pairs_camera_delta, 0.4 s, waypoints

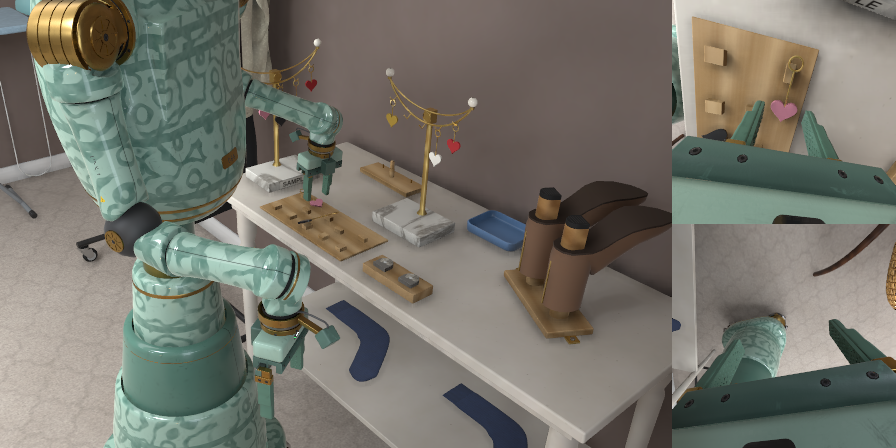R -85 256 1142, -2 87 49, -33 46 -83, 110. L -50 -81 1865, -10 82 56, 78 -29 56, 49. Base. Camera 881, 2 -87 -49

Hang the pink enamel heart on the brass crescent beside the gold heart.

R: position x=+0 y=+0 z=+0 | L: position x=-1 y=+19 z=+12 rotation rx=+0.4 ry=+0.6 rz=+0.0 | base forward=+0 left=+0 turn_left=+0.0
